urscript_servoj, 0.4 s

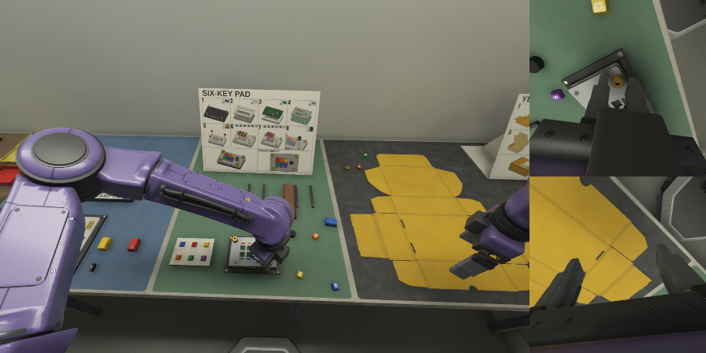R joints 142 113 51 128 28 141 95, 336 -440 153, 0 0 -100, -77 64 0, 94. L joints 105 15 63 115 -64 -75 -13, 353 -6 46, 0 0 -100, -77 63 0, 24. Torso joints 742. Base. Camera 129 1 635, 66 1 -75, 2 -100 0
servoj([2.4768, 1.9675, 0.8968, 2.2297, 0.4824, 2.4604, 1.6634]) # right
rq_move(0) # right
servoj([1.8371, 0.2642, 1.1079, 2.0026, -1.1151, -1.3169, -0.2301]) # left
rq_move(190) # left
set_torso([0.742])
set_base([0.000, 0.000, 0.0000])

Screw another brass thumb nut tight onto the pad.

servoj([2.4777, 1.9705, 0.8908, 2.2297, 0.4814, 2.4544, 1.6661]) # right
servoj([1.9574, 0.4422, 1.0595, 2.0238, -1.0057, -1.3325, -0.0057]) # left
set_torso([0.744])
set_base([0.000, 0.000, -0.0001])
